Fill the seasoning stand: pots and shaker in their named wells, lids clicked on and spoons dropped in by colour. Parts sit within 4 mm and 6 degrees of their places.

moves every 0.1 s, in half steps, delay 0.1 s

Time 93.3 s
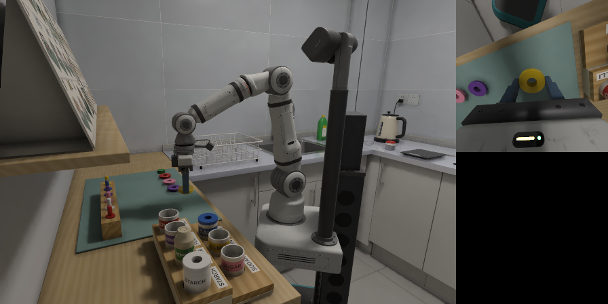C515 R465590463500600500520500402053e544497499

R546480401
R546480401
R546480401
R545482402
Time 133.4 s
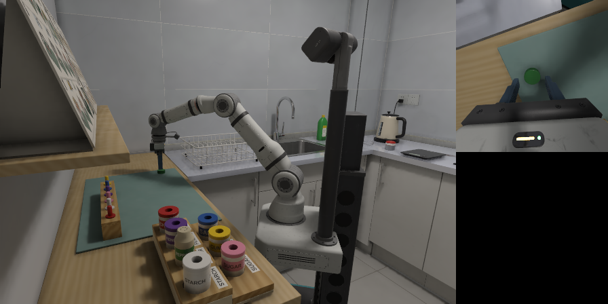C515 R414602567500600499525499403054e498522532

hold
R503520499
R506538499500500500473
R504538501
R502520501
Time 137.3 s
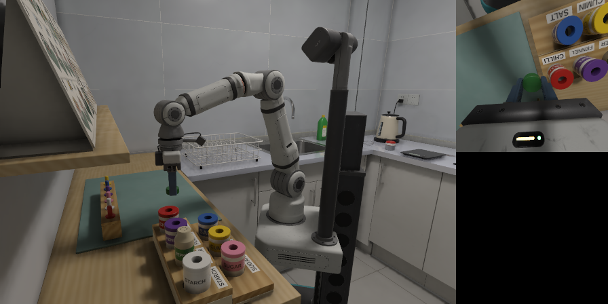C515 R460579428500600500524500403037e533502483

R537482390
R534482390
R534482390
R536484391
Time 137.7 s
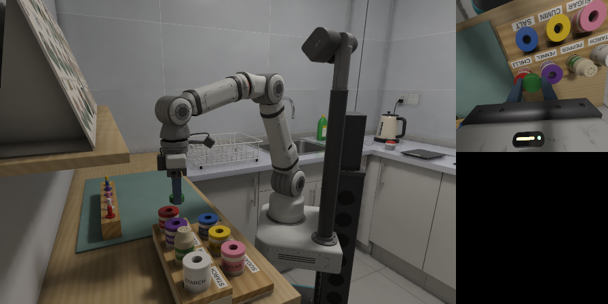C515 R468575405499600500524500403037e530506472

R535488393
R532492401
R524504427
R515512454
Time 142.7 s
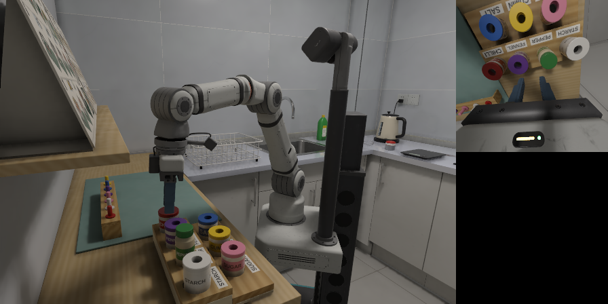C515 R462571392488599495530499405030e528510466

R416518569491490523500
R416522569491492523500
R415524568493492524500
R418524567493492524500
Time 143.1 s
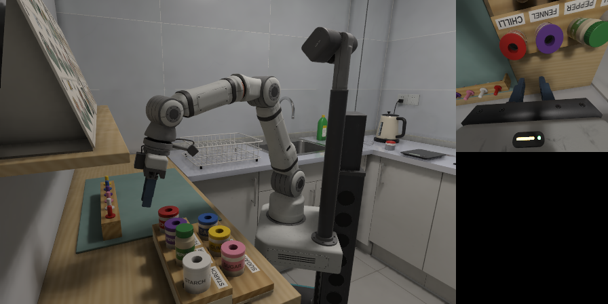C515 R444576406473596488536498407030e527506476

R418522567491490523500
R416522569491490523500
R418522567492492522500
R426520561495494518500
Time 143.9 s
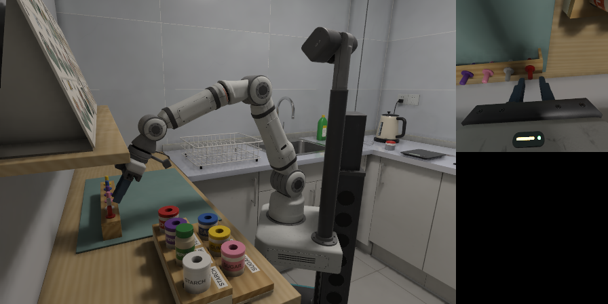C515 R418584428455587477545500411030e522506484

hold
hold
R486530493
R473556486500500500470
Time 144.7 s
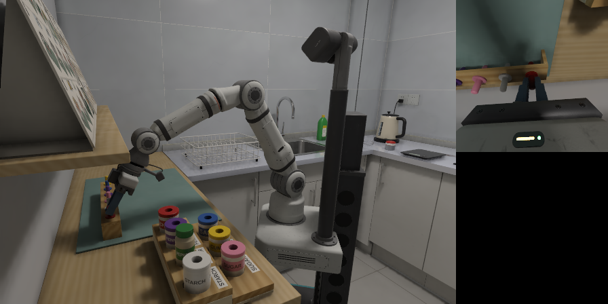C515 R413593425455586477545500411011e515510481

hold
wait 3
R498478499
R500450500
R503418499
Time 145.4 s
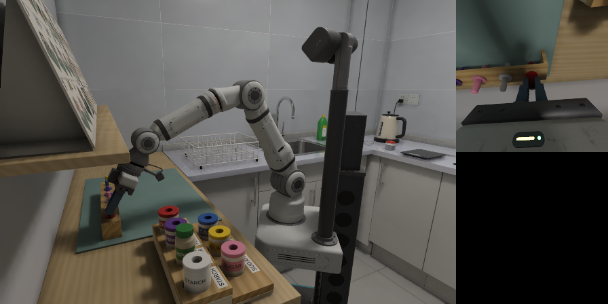C515 R413590425455587478545500411011e516509482

R513406499
R535414492
R559428485
R584450480
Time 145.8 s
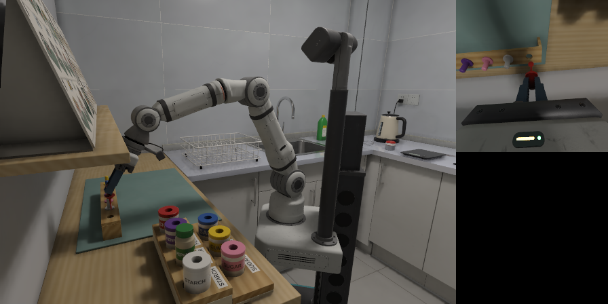C515 R417573424455586477545500411011e524505484

R598468478
R606484476
R607492474
R606500476
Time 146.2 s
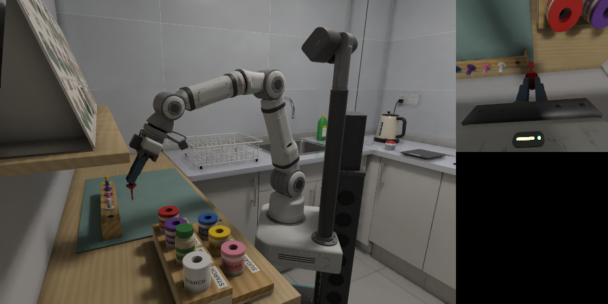C515 R438567420455586478544500410011e539499489

R601504477
R577508483
R550510488
R523508494
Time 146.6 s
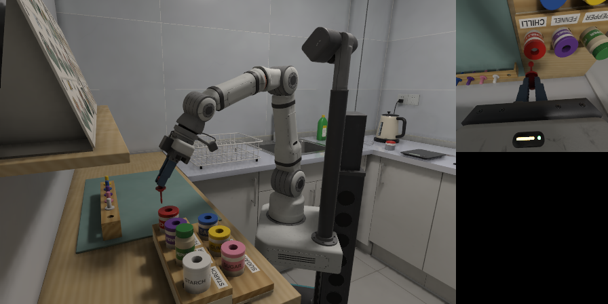C515 R456568416455586478545500410011e548497493

hold
hold
R498500499
hold
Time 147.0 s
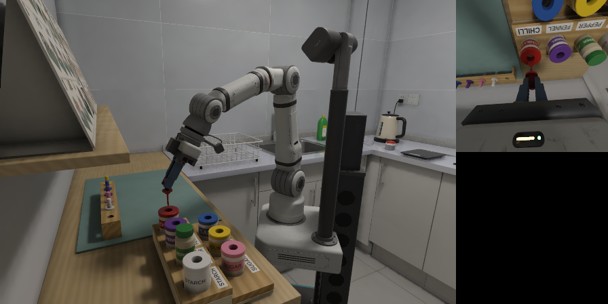C515 R458568415455587477545500411011e548497493

hold
R500510500
R500522500
R500540500
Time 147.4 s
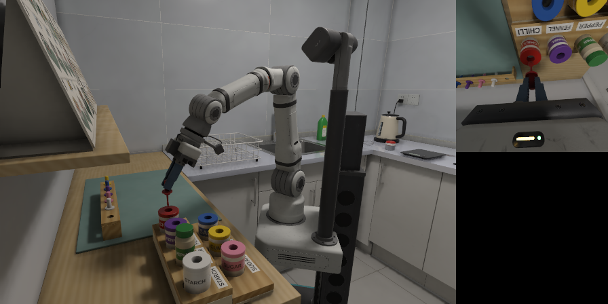C515 R458570415455586478545500411011e548497493

R500552500
R500554500
R500546500500500500517
R500528500
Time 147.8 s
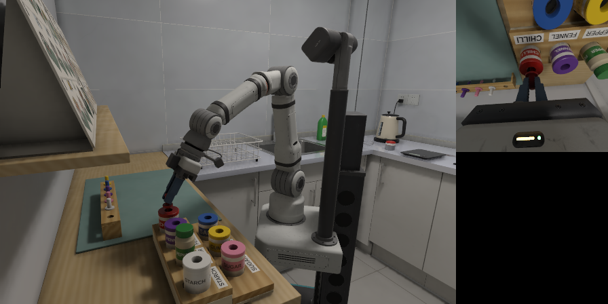C515 R458581415455586478545500411011e546498491

R500514500
hold
hold
hold
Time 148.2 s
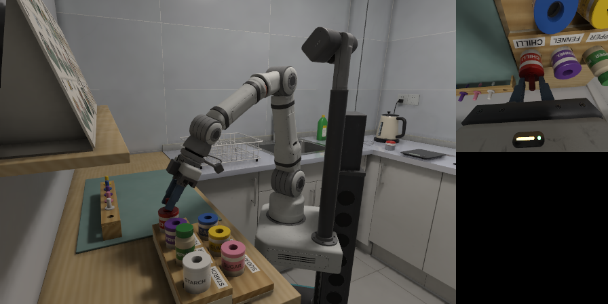C515 R458583415455586477545500411028e545498490

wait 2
R500474500
R499450502
R491434506
R480438511
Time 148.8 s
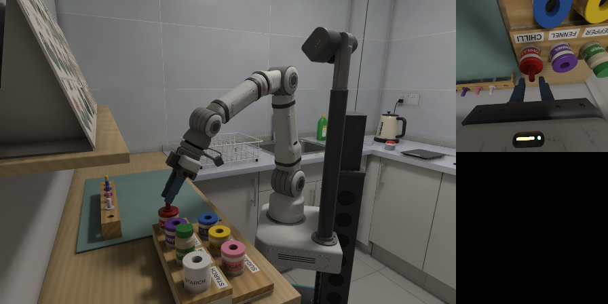C515 R457574415455586477545500411028e547497492

R469460517
R459488525500500500503
R440512534
R423526542
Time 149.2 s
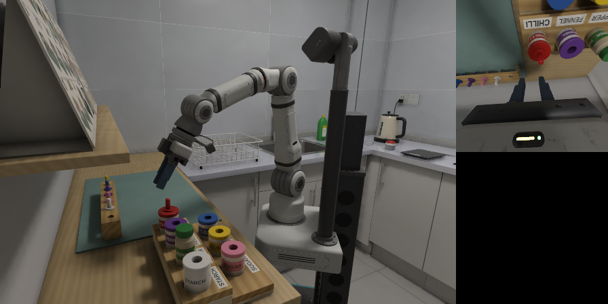C515 R449570420455587477545500411031e544498492

R414530548
R412532551
R410530550
R410532550
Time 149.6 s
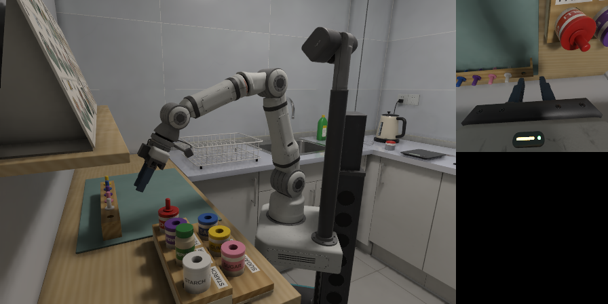C515 R430577430456587477545500411031e533500490

R414532548
R421528545
R437522535
R457514524
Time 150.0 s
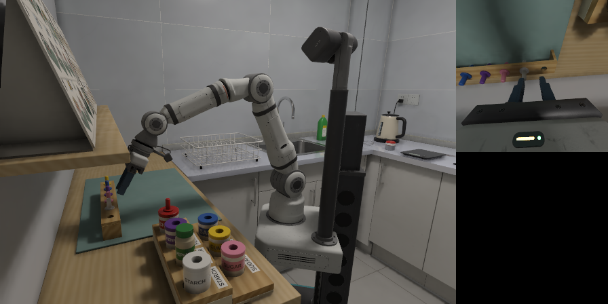C515 R414583439456587477545499411031e522505489

R479506512
hold
hold
hold
hold
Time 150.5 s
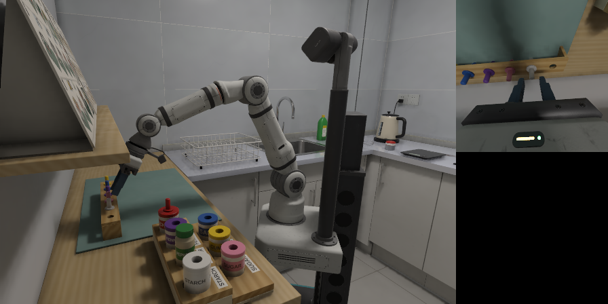C515 R411583441455587477545500411031e520506489

R486530493
R472558488500500500469
R470556487
R485530494
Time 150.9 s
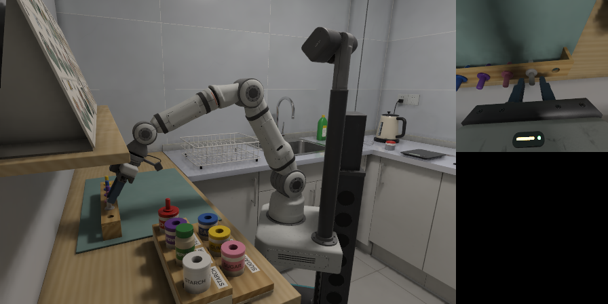C515 R407592439456587478545500411026e514509486

R497508498
hold
hold
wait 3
R500476500
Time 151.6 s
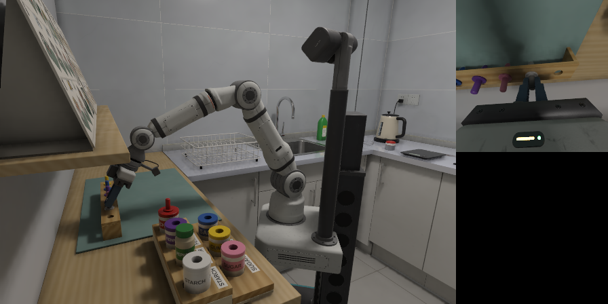C515 R406593438455586477545500411011e513510486

R500448500
R503426499
R507424493
R525434474
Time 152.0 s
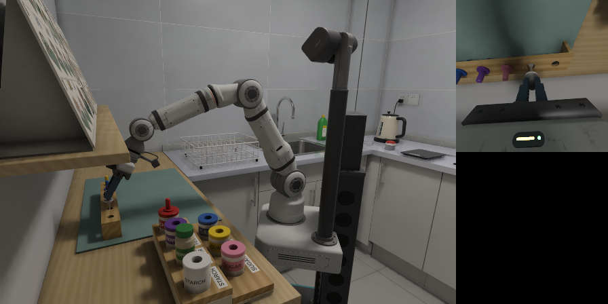C515 R407584438455587477545500411011e515508487

R545444456
R563458437
R573470426
R578476422
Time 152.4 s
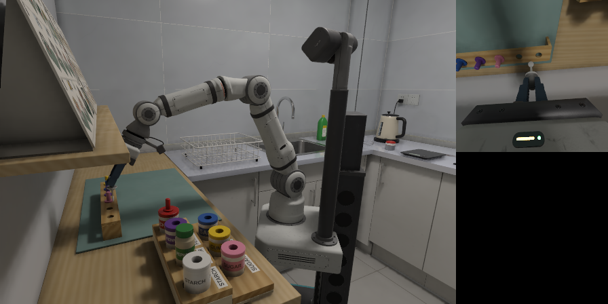C515 R417572428455586478545500410011e525504485

R579476423
R579478423
R578478422
R578478422
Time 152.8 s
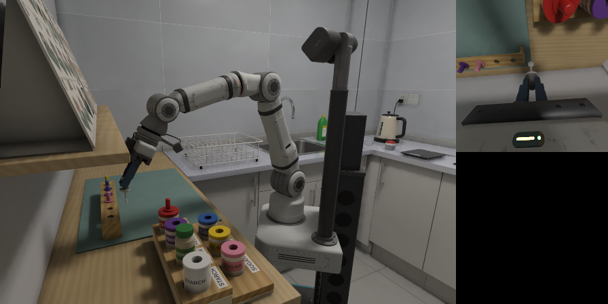C515 R433567412455586478545500410011e532502482

R578478422
R578478422
R578478422
R578478422
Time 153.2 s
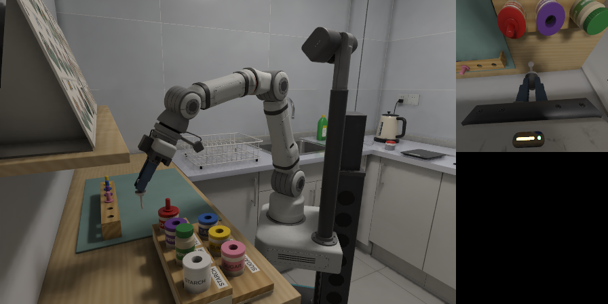C515 R450562396455586478545500410011e538502478

R578478422
R578482422
R578484422
R579494421
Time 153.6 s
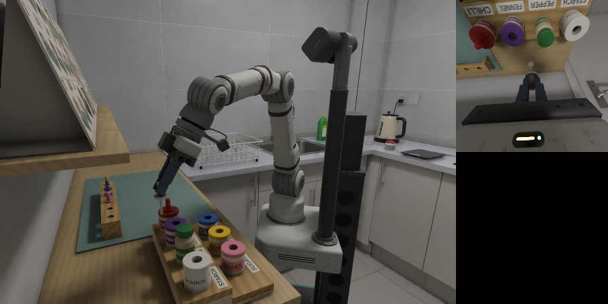C515 R466558380455586478545500410011e541503472

R577506424
R564526435
R550542449
R532548468
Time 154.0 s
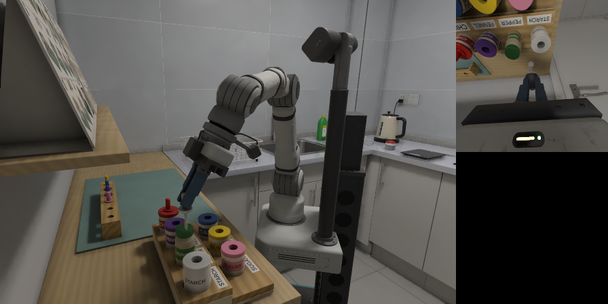C515 R481561365455586478545500410011e543506463

R516542484
R504526498
R500510500
hold
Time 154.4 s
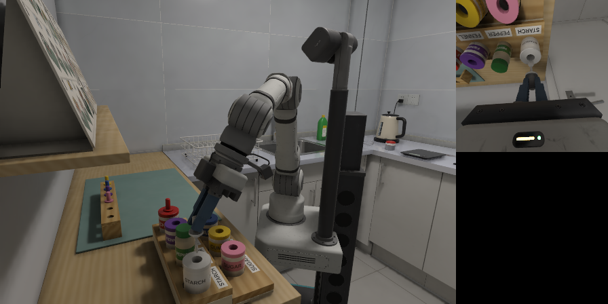C515 R484568362455586477545500411011e544507462

R500498500501500498500
R500500500
hold
R500502500
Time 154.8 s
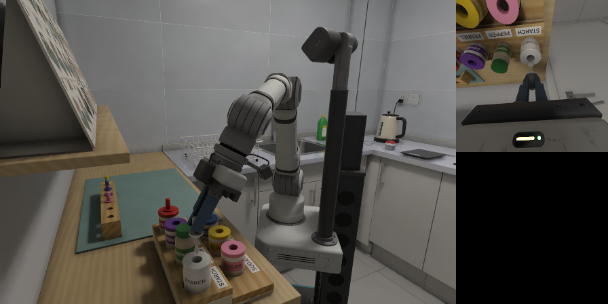C515 R484568362456587478545500411011e543507462

R499508502
R499520502
R499538502
R500554500
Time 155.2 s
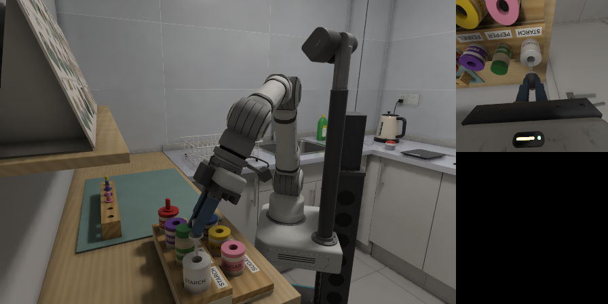C515 R484571362456587478545500411011e543507461

R500554500
R500544500500500500517
R500528500
R500514500
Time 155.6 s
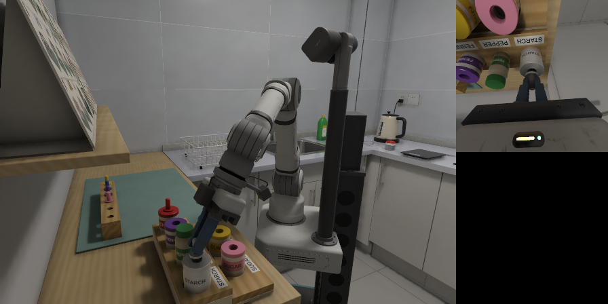C515 R484581362456587478545500411012e543508460

hold
hold
hold
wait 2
R500474500
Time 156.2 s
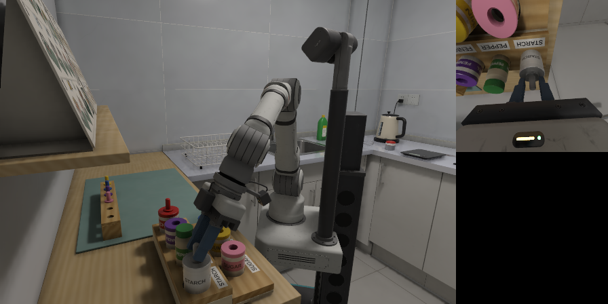C515 R484582362456587478545500411028e542508460

R498446503
R492430512
R482432522500500500503
R469456535
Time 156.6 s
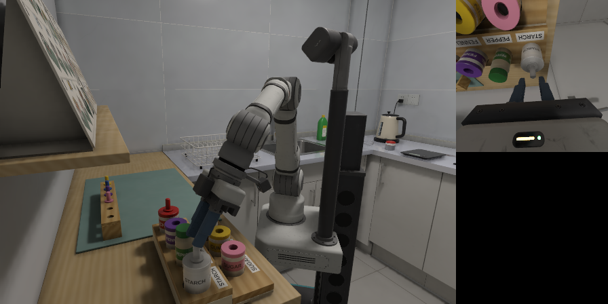C515 R483574363456587478545500411028e543507462

R457484548
R443504565
R433512580
R427514586
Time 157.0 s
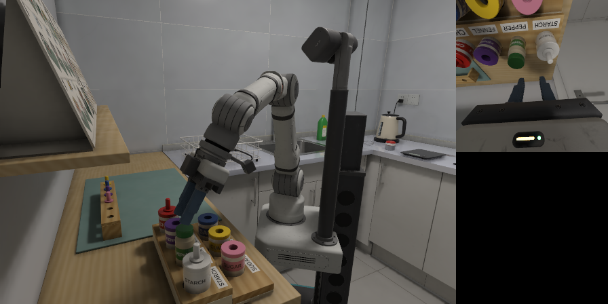C515 R473569375456587478545500411031e541504471

R427514586
R427514586
R427514586
R427514586
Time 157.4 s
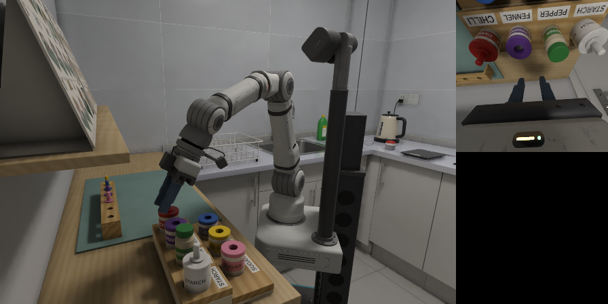C515 R459571391456587478545500411031e539502477

R427514586
R427512586
R427514586
R427514586
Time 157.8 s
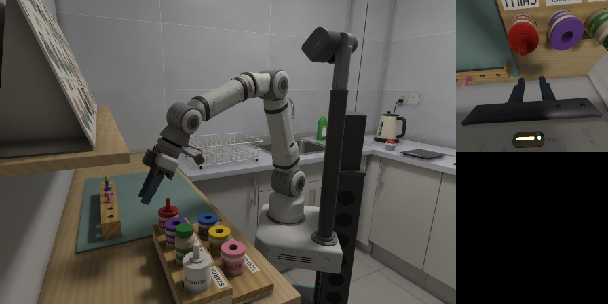C515 R442575411456587478545500411031e535501484

R427514586
R427514586
R427514586
R427514586
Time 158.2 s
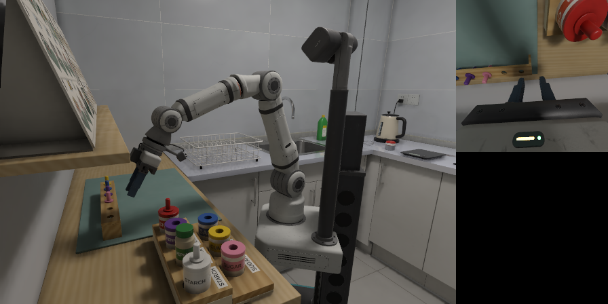C515 R426578429456587478545500411031e528502488

R428514584
R431516583
R434516578
R448516561
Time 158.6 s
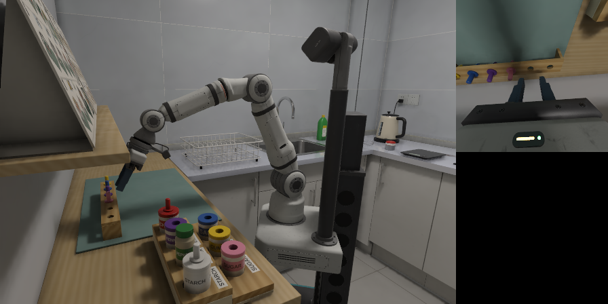C515 R411581446456587478545500411031e520505491

R464514541
R484508520501500503500
hold
hold
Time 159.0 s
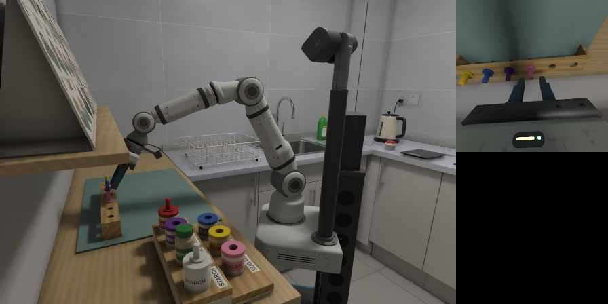C515 R405584454455587478545500411031e517506493

hold
hold
hold
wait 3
R486530493
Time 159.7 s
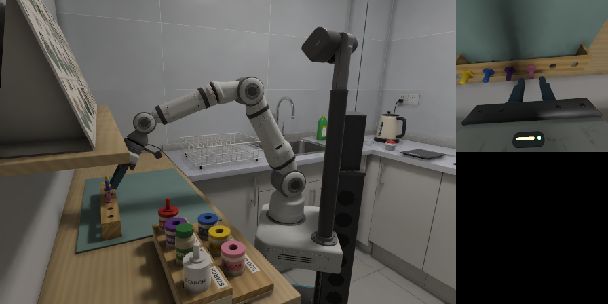C515 R405583453455587478545500411031e517506493

R474556489500500500469
R474556489
R485530494
hold
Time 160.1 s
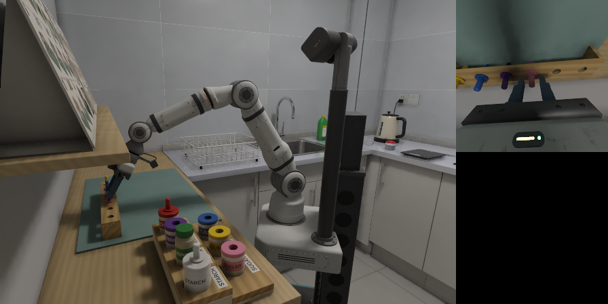C515 R400592452455587478545500411027e510510491

R498504499
hold
hold
hold
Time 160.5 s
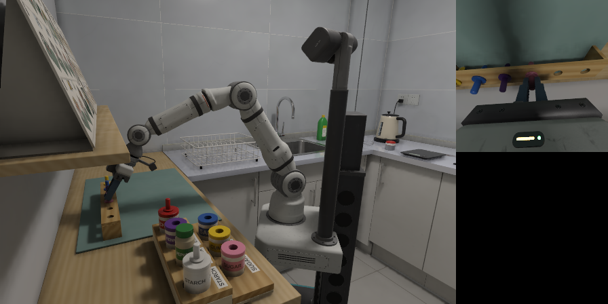C515 R400593451455587478545500411011e510510490

hold
R500472500
R501440498
R506408499
R512394494
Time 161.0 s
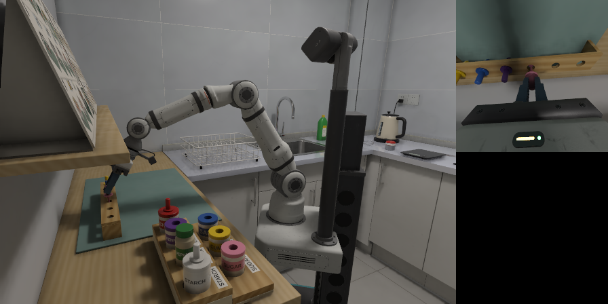C515 R400583451455587478545500411011e513509491

R528392480
R547402467
R569422453
R582442445
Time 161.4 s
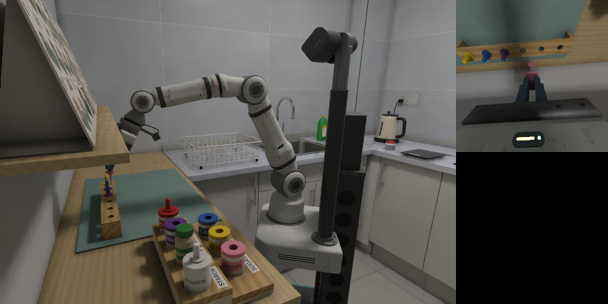C515 R407564446455586478545500410011e519505492

R590464436
R594478434
R597488433
R597490433
